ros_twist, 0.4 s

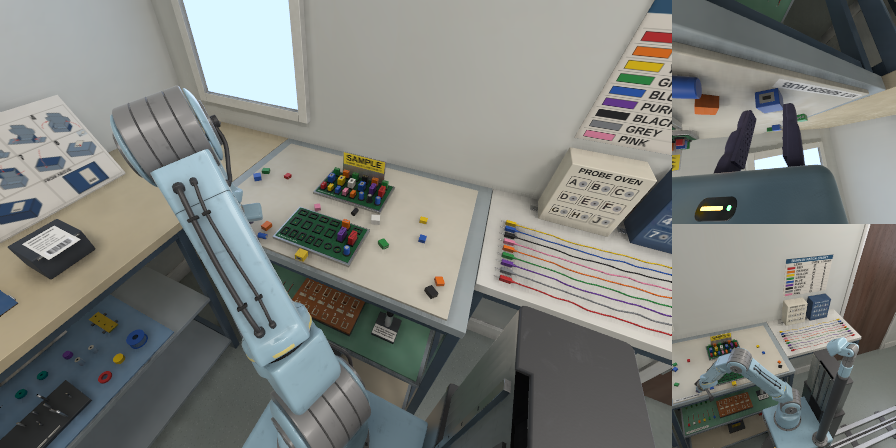R 521 -325 41, 37 -41 -84, 75 66 1, 33. Base. Head -63 43. Camera -22 111 626, 33 -65 -68, -89 -45 0

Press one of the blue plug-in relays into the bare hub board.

twist: {linear: {x: -0.001, y: -0.002, z: -0.036}, angular: {x: 0.01, y: -0.01, z: 0.00}}
gripper: {position: 0.000}
cmd_vel: {linear: {x: 0.000, y: 0.000}, angular: {z: 0.000}}
head: {pan: 0.00, tilt: 0.00}
